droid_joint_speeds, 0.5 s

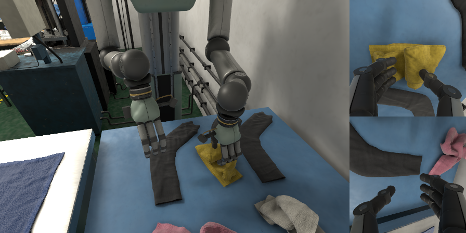R joints 1 2 -14 110 -9 -89 14, 525 -127 981, 37 6 -93, 92 14 37, 50, tips 0 -35 145, 23 32 146, 0 33 147, -23 33 146. L joints 17 -6 -9 77 -27 -100 49, 528 100 897, -6 3 -100, -98 -20 5, 45, tips 0 32 145, 23 -31 147, 0 -31 147, -23 -31 147. Torso joints 935. Base. Camera 898 -130 1378, -77 15 -62, 21 98 -2

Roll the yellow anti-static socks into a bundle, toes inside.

[0.00, 0.00, 0.00, -0.01, 0.00, 0.00, 0.00, 0.60, 0.000, 0.000, 0.000, 0.000, 0.000, 0.000, 0.000, 0.000, 0.000, 0.000, 0.000, 0.000, -0.42, 0.10, -0.02, 0.63, -0.06, 0.34, 0.04, 0.64, 0.000, 0.000, 0.000, 0.000, 0.000, 0.000, 0.000, 0.000, 0.000, 0.000, 0.000, 0.000, 0.000, 0.000, 0.000, 0.000]
